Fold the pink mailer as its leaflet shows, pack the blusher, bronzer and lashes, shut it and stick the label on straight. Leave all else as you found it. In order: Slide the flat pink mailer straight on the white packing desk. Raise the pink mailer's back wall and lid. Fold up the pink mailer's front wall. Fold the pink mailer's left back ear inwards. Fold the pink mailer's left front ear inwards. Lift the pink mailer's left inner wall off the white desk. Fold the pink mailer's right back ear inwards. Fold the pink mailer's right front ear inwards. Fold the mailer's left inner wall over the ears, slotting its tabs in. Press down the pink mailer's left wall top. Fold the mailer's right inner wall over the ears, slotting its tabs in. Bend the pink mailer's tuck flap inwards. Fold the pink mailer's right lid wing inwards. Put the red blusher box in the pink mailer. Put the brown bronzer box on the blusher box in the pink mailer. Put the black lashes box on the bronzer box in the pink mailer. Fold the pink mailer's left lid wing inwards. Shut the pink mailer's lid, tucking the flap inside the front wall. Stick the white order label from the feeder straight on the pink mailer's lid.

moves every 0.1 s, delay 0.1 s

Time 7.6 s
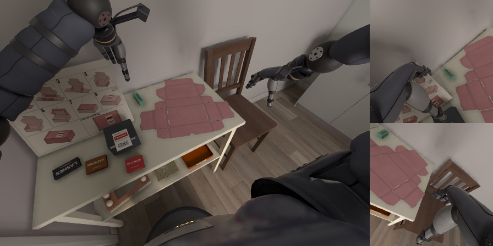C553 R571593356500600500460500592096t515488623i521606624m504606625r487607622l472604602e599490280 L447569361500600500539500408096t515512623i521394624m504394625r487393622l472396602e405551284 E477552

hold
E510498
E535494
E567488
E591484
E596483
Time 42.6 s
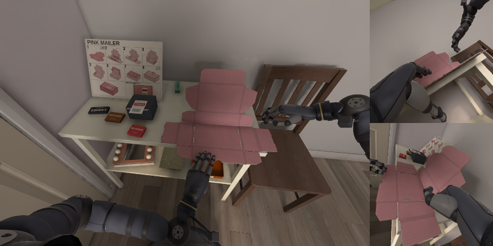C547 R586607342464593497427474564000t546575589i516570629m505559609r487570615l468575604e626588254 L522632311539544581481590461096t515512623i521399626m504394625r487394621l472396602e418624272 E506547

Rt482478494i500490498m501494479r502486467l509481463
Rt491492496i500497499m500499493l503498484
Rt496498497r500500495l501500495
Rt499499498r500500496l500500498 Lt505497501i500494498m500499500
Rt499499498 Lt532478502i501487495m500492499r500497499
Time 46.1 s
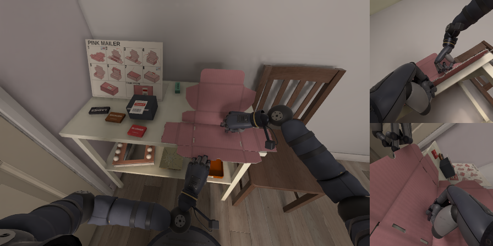C547 R547625354488592538402482513000t521544580i518545624m506544574r490540566l478538560e610603268 L522630318539541583482591464000t521456580i518455624m506457574r490460567l478461559e419623276 E506547

Ri499503501 L502474517486499507500e501493515
L504474522479499510500e507490521
Ri499504501 L505477526475500511500i499493502e514486529
L505481530473500512500i499492503e519482536
Ri499504501 L505488533474501513500
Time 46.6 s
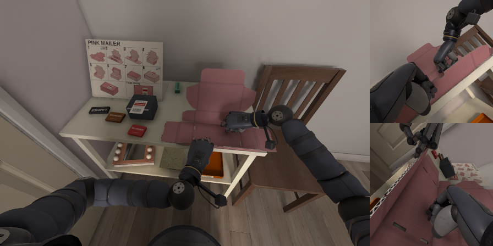C547 R547625354488592538402482513000t521544580i517546624m506544574r490540566l478538560e610603268 L523617327530572563470570435000t521456580i518457623m506457574r490460566l478461559e421618285 E506547

Ri499503501 L506496535477501512500
L505505533482500509500
Ri499505502 L504514528488500506500i498490503
L502521522493500503500i498489504
Ri499505502 L501524515i498488504e498500499
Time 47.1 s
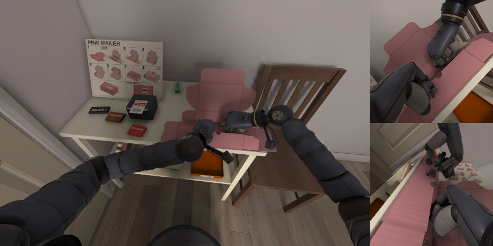C547 R547624354488592538402482513000t521544580i517547624m506544574r490540566l478538560e610603268 L525618342517592536460540417000t521456580i519460621m506457574r490460566l478461559e430609299 E506547

L500526510i497484506
L499526508
Li496480507
Ri499505501 Li496478507
hold
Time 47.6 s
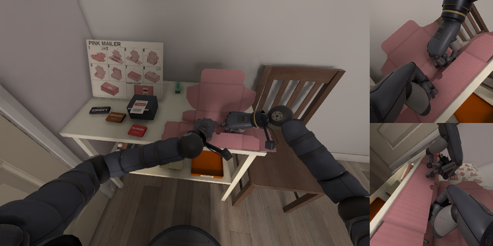C547 R547625355488592538402482513000t521544580i517548624m506544574r490540566l478538560e610603268 L526619344518592536460540417000t521456580i519462620m506457574r490460566l478461559e430609300 E506547

L499518505499499502500i496476508
L498508500502499500500i495475508
L498499495503499499500i496476507
L498492490i496478506
L498491485i497482504
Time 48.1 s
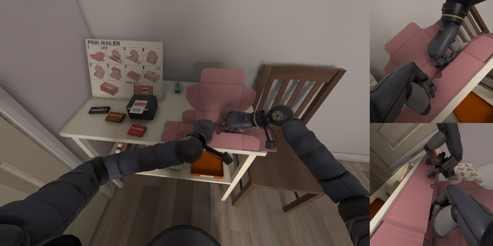C547 R547624354488592538402482513000t521544580i517547624m506544574r490540566l478538560e610603267 L525617340518591538461542418000t521456580i517448625m506457574r490460566l478461559e429610298 E506547

L498495482
L498499482i499496501e500502498
L499503484i500501500
L499505487i500503499
L499507487i500504499
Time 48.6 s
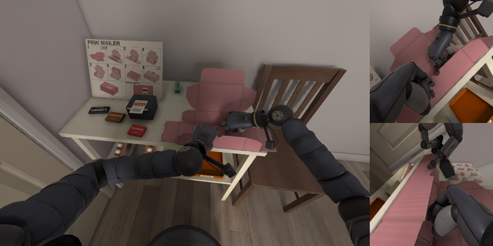C547 R547625354488592538402482513000t521544580i517547624m506544574r490540566l478538560e610603267 L524615330518591538461543418000t521456580i515438628m506457574r490460566l478461559e430611297 E506547

L495496490500504500500i501505499
Ri499507501 L488477495500511500500i501507499
L478471505500514500500i501507499
R501514500i499507502 L469480516500514500500i501505499e448471504
Ri499508502 L464489524500513500500i501506498
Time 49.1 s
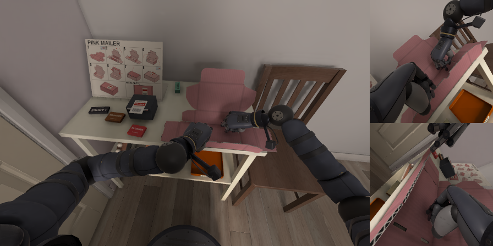C547 R547625354488592538402482513000t521544580i517547624m506544574r490540566l478538560e610603267 L517607327524590536449543426000t521456580i516447626m506457574r490460566l478461559e421608298 E506547

Ri499509502 L462493528500513499500
L471495523500509499500
Ri499510502 L486498513500504499500i500502499
Li500502499
Ri499511502 Li500502500
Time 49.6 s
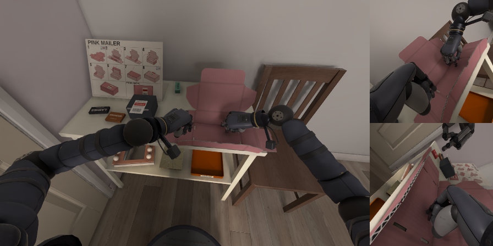C547 R547625354488592538402482513000t521544580i517547624m506544574r490540566l478538560e610603267 L503604337530590532438544435000t521456580i517453624m506457574r490460566l478461559e397594294 E506547

Ri498512502
hold
Ri498513503 Li500498501
L500503503
Ri498514503
L500502503
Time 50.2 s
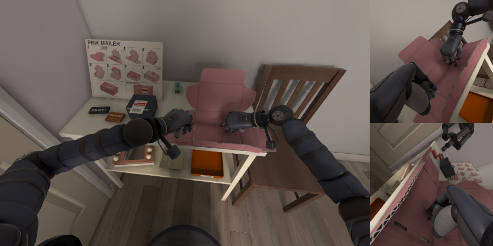C547 R547625354488592538402482513000t521544580i517548625m506544574r490540566l478538560e610603267 L503604337530590532438544435000t521456580i517452625m506457574r490460566l478461559e396594294 E506547

Ri498515503
hold
L499502503
L491503517499504498500
L480506534498509496500
L473512540497510495500
L473520538497509495500
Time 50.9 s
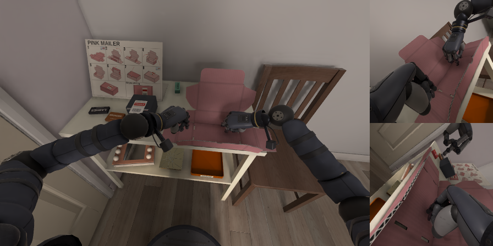C547 R547625354488592538402482513000t521544580i517549625m506544574r490540566l478538560e610603267 L499605344534589529435545439000t521456580i518452625m506457574r490460566l478461559e391590292 E506547

L478526535498507495500
L484529534498504494500
L492523540498501494500
L498513547498499493500
L505510549498499494500
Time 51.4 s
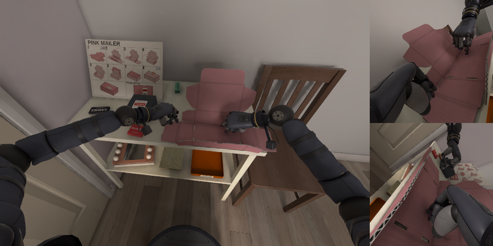C547 R547625354488592538402482513000t521544580i517549625m506544574r490540566l478538560e610603267 L489617363546586521434549444000t521456580i518452625m506457574r490460566l478461559e387582293 E506547

L509513547499499495500
L517511530
L523505509e516498513
L516497491500498501500e497481508
L502492481501497501500e483479498
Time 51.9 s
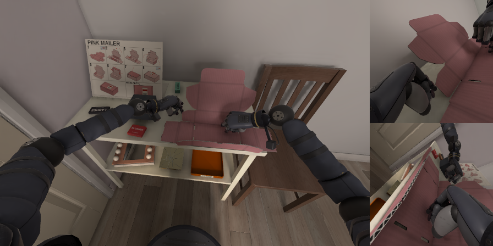C547 R547625353488592537402482513000t521544580i517549625m506544574r490540566l478538560e610603267 L496621381552583521438553442000t521456580i518452625m506457574r490460566l478461559e401587302 E506547

L497493474502497501500e481497487
L500498471503497500500e487521478
L504501471504497499500i500501500e493533474
L514500472505497499500e504541475
L523498475506497498500e515545478
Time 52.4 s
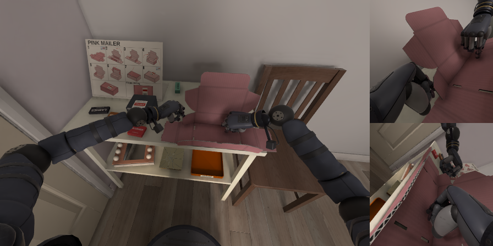C547 R547625354488592537402482513000t521544580i517549625m506544574r490540566l478538560e610603267 L497618366550582528441556442000t521456580i517452625m506457574r490460566l478461559e394590294 E506547

L530497485507496498500e526542485
L534497495508495498500
L533499506507496498500i499500500
L530502514505496499500
L526505521504496501500
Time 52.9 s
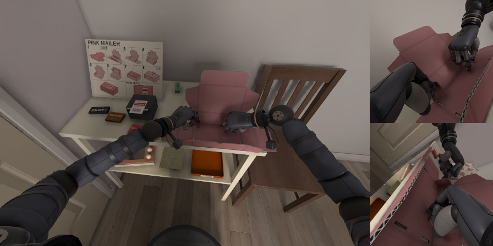C547 R547625354488592538402482513000t521544580i517549625m506544574r490540566l478538560e610603267 L513615360551575542448565445000t521456580i517453624m506457574r490460566l478461559e408611287 E506547

L520506524503496502500i499499500
L510504517502497502500
L501502505500498501500
L492498493499498502500
L484494485498498504500i499497501
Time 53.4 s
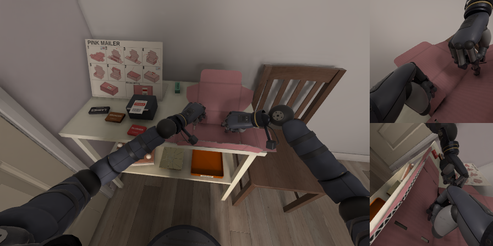C547 R547625354488592538402482513000t521544580i517549625m506544574r490540566l478538560e610603267 L521616367546574548449567445000t521456580i518454624m506457574r490460566l478461559e420615290 E506547

L476494485495498505500
L470495490492498507500
L468498498490499508500i500499500
L468500503490500509500
L466501495492506508500
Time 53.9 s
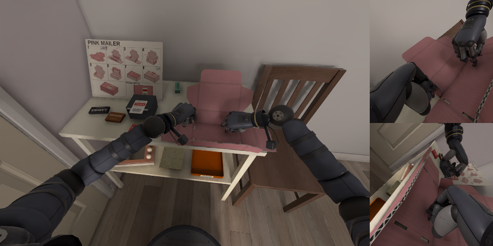C547 R547625354488592538402482513000t521544580i517549625m506544574r490540566l478538560e610603267 L509613361537582543446557438000t521456580i517452624m506457574r490460566l478461559e409610289 E506547

L464502482494513505500
L464504474495515504500i500498501
L469505471496514504500
L481508465497510502500
L491511460499507500500
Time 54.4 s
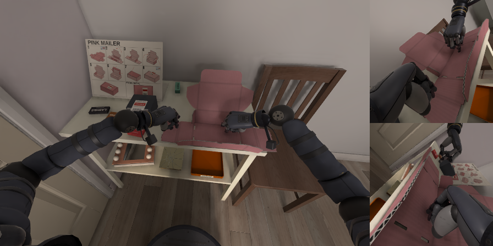C547 R547625354488592538402482513000t521544580i517549625m506544574r490540566l478538560e610603267 L489614349532591526428542445000t521456580i518453624m506457574r490460566l478461559e387593285 E506547

L496514457499506500500
L499513460499505500500
L513508477499503500500e502506497
L525502497
L519498514499501501500
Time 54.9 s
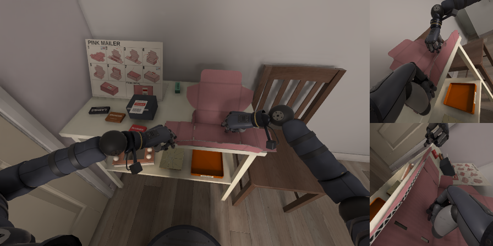C547 R547625354488592538402482513000t521544580i517549625m506544574r490540566l478538560e610603268 L488619328535591522423541452000t521456580i518452625m506457574r490460566l478461559e380592275 E506547

L505496526499501502500
L503496535498500502500
L511497539498500502500i499500500
L522497534498500503500i499499500
L527497525498500503500
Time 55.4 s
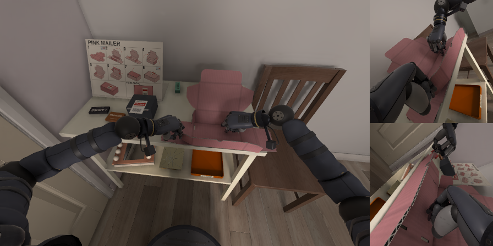C547 R547625354488592538402482513000t521544580i517549625m506544574r490540566l478538560e610603267 L494618340532593520421538452000t521456580i518453624m506457574r490460566l478461559e389593287 E506547

L518498514
L506500506
hold
hold
L515499500499500502500
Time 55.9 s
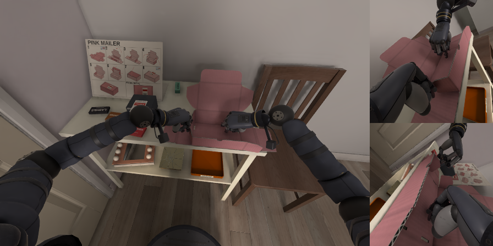C547 R547625354488592538402482513000t521544580i517549625m506544574r490540566l478538560e610603267 L502616348529594518420535451000t521456580i518455624m506457574r490460566l478461559e398595295 E506547

L530497496498500503500i499496501
L533498489498499503500
L527501483498499503500
L519503477498500502500i499495502
L513505476499500502500
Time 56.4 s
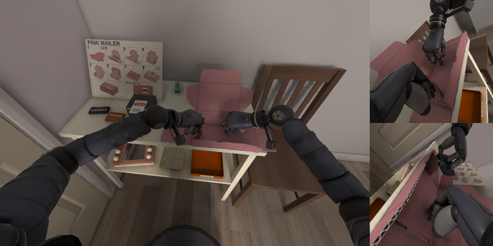C547 R547625354488592538402482513000t521544580i517549625m506544574r490540566l478538560e610603267 L514615343525595516419530450000t521456580i518454624m506457574r490460566l478461559e408598300 E506547

L507505485i499495502
L501502498
L494497513
L487494524499500500500i499498500
L480494525i500502499
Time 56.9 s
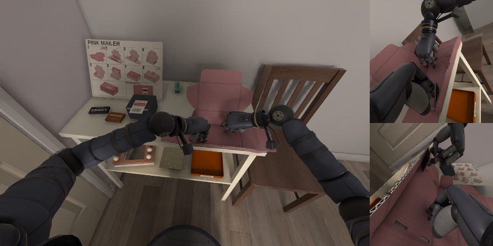C547 R547625354488592538402482513000t521544580i517549625m506544574r490540566l478538560e610603267 L517615337523596515418528450000t521456580i517449626m506457574r490460566l478461559e411599300 E506547

L473496522i500503499
L469499515
L469501508i500502500
L481502503
L494502503
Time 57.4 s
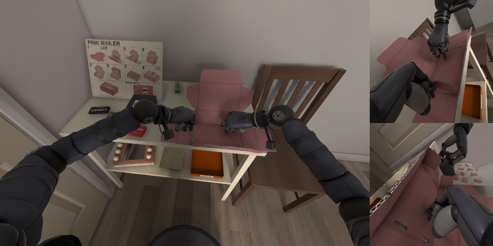C547 R547625354488592538402482513000t521544580i517549625m506544574r490540566l478538560e610603267 L502613346523596515418528449000t521456580i517451625m506457574r490460566l478461559e400593297 E506547

hold
hold
hold
hold
L481506503502501496500
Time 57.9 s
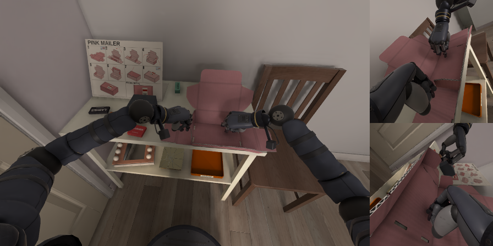C547 R547625354488592538402482513000t521544580i517549625m506544574r490540566l478538560e610603267 L501613346523596515418528449000t521456580i517452625m506457574r490460566l478461559e399593297 E506547

L462510504504502492500
L453512504505502491500
L455512505505503490500
L456512505505503490500
L458512506504502491500
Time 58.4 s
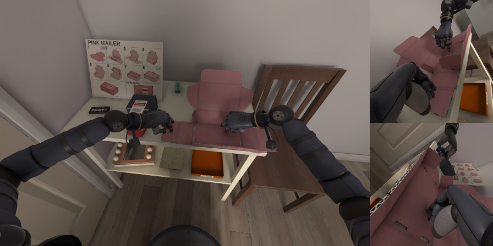C547 R547625354488592538402482513000t521544580i517549625m506544574r490540566l478538560e610603267 L481618347538590521422544456000t521456580i517452625m506457574r490460566l478461559e382589282 E506547

L466515505503501493500e488502474
L477518504503501495500
L490519502
L499517502
L506511501
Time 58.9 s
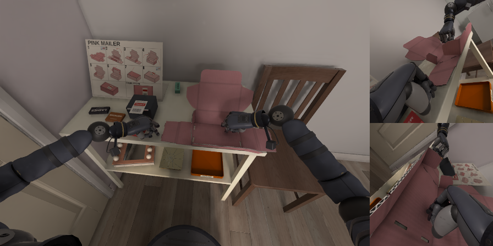C547 R547625354488592538402482513000t521544580i517549625m506544574r490540566l478538560e610603267 L468625349546585526426553460000t521456580i517452625m506457574r490460566l478461559e376590269 E506547

L509505501
L510505500
L509505500
L507503499
L505500499
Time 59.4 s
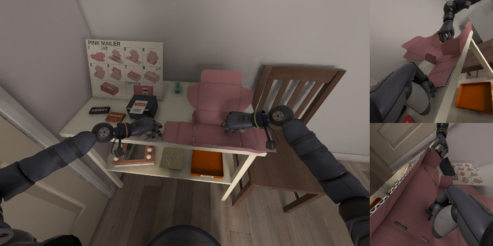C547 R547625354488592538402482513000t521544580i517549625m506544574r490540566l478538560e610603267 L471626349546584527426553460000t521456580i518455623m506457574r490460566l478461559e377591271 E506547

L506495499
L507489499
L510483498i499495502
L513481498
L518482498i499492503
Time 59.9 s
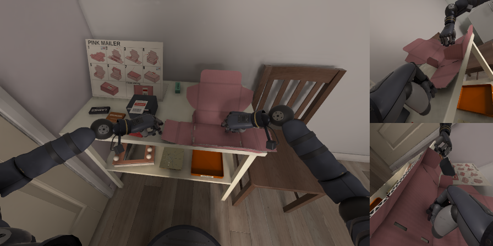C547 R547625354488592537402482513000t521544580i517548625m506544574r490540566l478538560e610603267 L473620348546585527426553460000t521456580i518459622m506457574r490460566l478461559e377589272 E506547

L522485497
L525489496i498490504
L524495497i498489504
L507500502i498491503
L490507503
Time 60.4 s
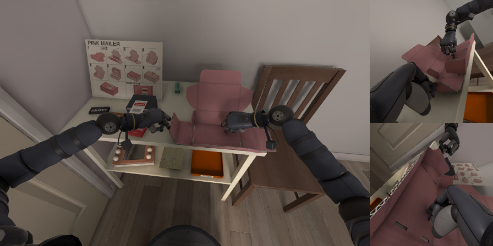C547 R547625354488592538402482513000t521544580i517549625m506544574r490540566l478538560e610603267 L482612347547585526425553460000t521456580i517452625m506457574r490460566l478461559e379588277 E506547

L481514504e491494491
L480518505
R499514501 L480520505i500498501
L482520504500500499500i500499500
L489520503502500497500
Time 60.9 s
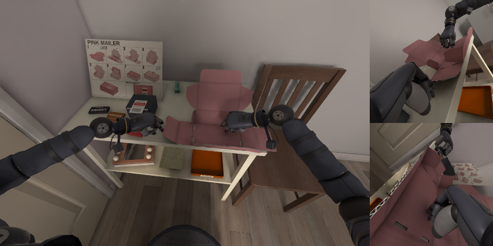C547 R547624354488592537402482513000t521544580i517549625m506544574r490540566l478538560e610603267 L472620348547585526426553460000t521456580i516447626m506457574r490460566l478461559e376586273 E506547

L498519502503500494500i501504499
L507511501504500492500
L513501500504500492500i500504499
L514489501503503495500
L513479503501506497500i500501500
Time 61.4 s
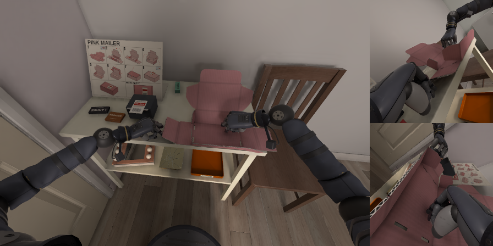C547 R547624354488592537402482513000t521544580i517549625m506544574r490540566l478538560e610603267 L474624348557577531433564464000t521456580i517452625m506457574r490460566l478461559e379597267 E506547

L512475505501507498500
L512475505500507499500e503493516
L517476504499507501500e503488521
L521478504499507503500
L524479503498507504500
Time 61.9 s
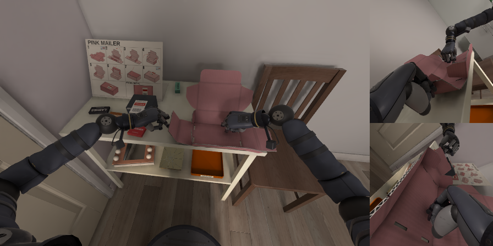C547 R547625354488592537402482513000t521544580i517549625m506544574r490540566l478538560e610603267 L482610349561576523429565474000t521456580i518454624m506457574r490460566l478461559e382595275 E506547

L526480504498507505500
L532484505498509507500
L537488505497512509500
L533494505497512509500i499497501
L522499506498510508500
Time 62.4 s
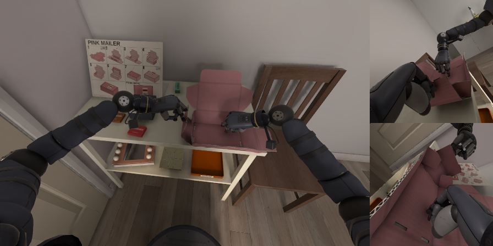C547 R547625354488592537402482513000t521544580i517549625m506544574r490540566l478538560e610603267 L499601349554584510417554486000t521456580i518455624m506457574r490460566l478461559e392590293 E506547

L498504509499510505500
L478506511500510502500i499497501
L480505507i499497501
L492503504500502500500i499497501e496497499
R500514500 L500501502i499497501
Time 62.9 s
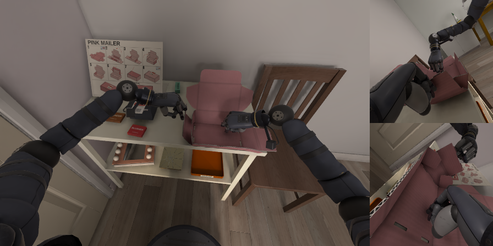C547 R547625354488592537402482513000t521544580i517548625m506544574r490540566l478538560e610603267 L496602352549587502413549497000t521456580i517452624m506457574r490460566l478461559e398588299 E506547

hold
hold
L481513506500502502500
L462523510500505505500
L454524510499504509500i500499500
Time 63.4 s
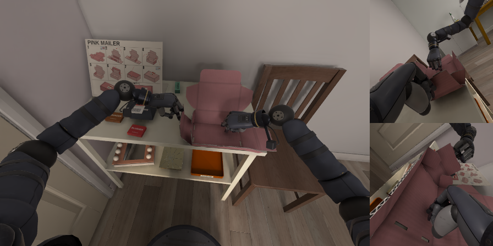C547 R547624354488592538402482513000t521544580i517550625m506544574r490540566l478538560e610603267 L490605353546589501411546500000t521456580i517450625m506457574r490460566l478461559e396588298 E506547

L458514508500501514500
L476489505500500519500i500501500
Ri499514503 L499466502500499520500i500503499e504464520
L519459501500498519500i500502499
L528465499500497516500i500501500
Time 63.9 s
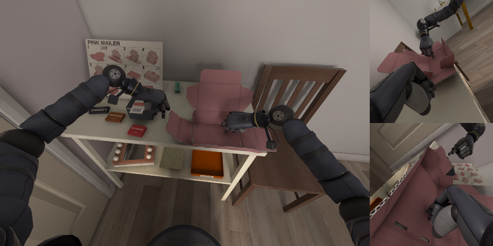C547 R547625353488592538402482513000t521544580i517549625m506544574r490540566l478538560e610603267 L477601355519598500402519501000t521456580i517452624m506457574r490460566l478461559e393578300 E506547

L520480500500498509500i500501500
L506494502500499503500i500501500
Li500501500
Li500499500
L501502502
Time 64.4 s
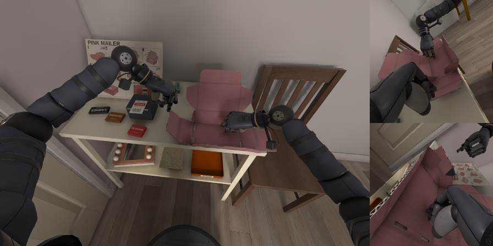C547 R547625354488592538402482513000t521544580i517549625m506544574r490540566l478538560e610603267 L483593354507600501400507499000t521456580i517453624m506457574r490460566l478461559e400570308 E506547

hold
Ri498513502 Li500498501
Li500498501
L501502502
hold
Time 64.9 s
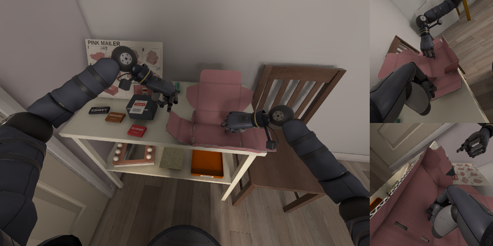C547 R547625354488592538402482513000t521544580i517549625m506544574r490540566l478538560e610603267 L483593354507600501400507499000t521456580i518453624m506457574r490460566l478461559e399570308 E506547

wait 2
Lt500500502i499497501m500500501
Lt499501515i499483504m500499511
Lt497517537i501466505m499490532
Lt495545540i502453499m499462546
Lt496551525i505461496m501441536l501500500
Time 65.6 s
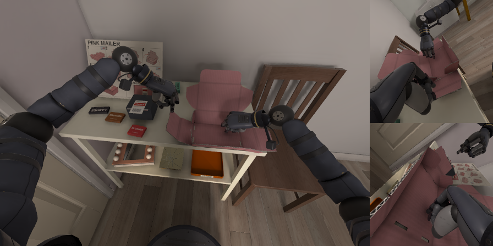C547 R547625353488592538402482513000t521544580i517549625m506544574r490540566l478538560e610603267 L483593354507600501400507499000t520458599i517435629m506456589r490460566l478461559e400570308 E506547

Lt498537506i506476495m501457517
Lt499518498i505487496m501476501
Lm501489499
hold
R500513501 L502501502t500493501i500500499m500505500
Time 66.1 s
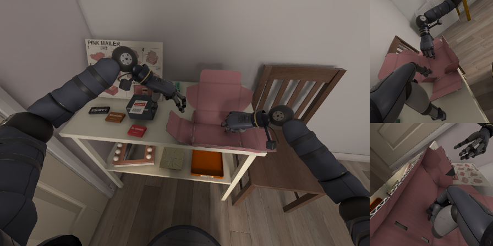C547 R547625353488592538402482513000t521544580i517549625m506544574r490540566l478538560e610603267 L483593354507600501400507499096t515511623i523399626m506398625r490460566l478461559e400570308 E506547

R503503499496503501500 L515502500499498501500t500482502i500509500m500512500
R506492498493507504500i498514502 L531503498499496501500m500512500
R510487497492511507500 L540503495500496501500t500487500i500506499m500512500
R513488494492513508500i501495499 L541501493501495501500t500489500i500507499m500512500
R514493493492513508500i501491498 L541501492501495501500t500495500i500510500m500512500
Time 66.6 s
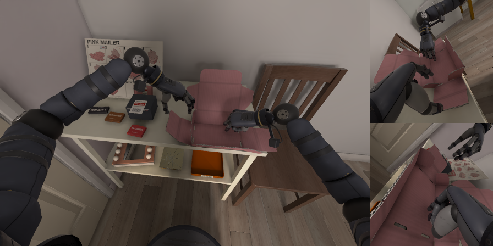C547 R549622352487594532404479521000t521544580i516558627m506544574r490540566l478538560e612602265 L492594352506600500400506495073t515495625i523408626m506407625r490460566l478461559e406570310 E506547

R514496494492513509500i501492498 L540503494500495501500t500495500i500510500m500505500e526496512
R517497495492514509500i501495499 L538509495500495501500i500504500m500503500e524497510
R520497494493514509500e513495482 L535515495500494501500i500504500
R526496493495513510500 L529524496500494501500t500491499i500505499m500506499r500499499l501500499
R534496493497513510500 L522531497500495501500t500499500i500502500m500501500l501500500
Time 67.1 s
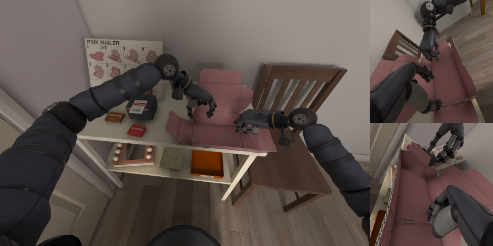C547 R557619348478595522418470548000t521544580i517548625m506544574r490540566l478538560e617600256 L514597349503600501401503486052t515486625i523419626m506419625r490460566l478461559e420569316 E506547

R542497494499513511500 L514537498500497501500t500502500
R546497494501512511500 L508540499500499502500
R531498495501508507500 L504540500500499503500t500502500
R511500498 L504538500500500502500
L502528500500500501500
